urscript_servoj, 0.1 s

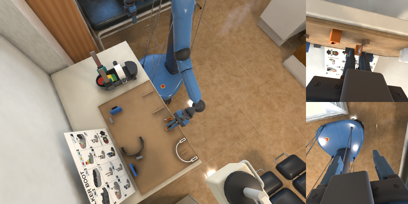R joints 1 -46 140 0 -94 0, 166 -216 104, 0 0 -100, 0 -100 0, 72. L joints 78 11 67 59 -73 87, 351 620 46, 84 1 -55, -1 100 0, 13. Torso joints 755. Base. Camera 543 766 1121, -16 -30 -94, -86 50 -1
servoj([0.0099, -0.7986, 2.4475, 0.0015, -1.6485, -0.0080]) # right
rq_move(59) # right
servoj([1.3655, 0.1964, 1.1666, 1.0256, -1.2757, 1.5115]) # left
rq_move(221) # left
set_torso([0.755])
set_base([0.000, 0.000, 0.0000])

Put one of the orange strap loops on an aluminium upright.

servoj([0.0112, -0.7987, 2.4475, 0.0017, -1.6483, -0.0093]) # right
servoj([1.3647, 0.1723, 1.2785, 1.0056, -1.3237, 1.5893]) # left
rq_move(255) # left
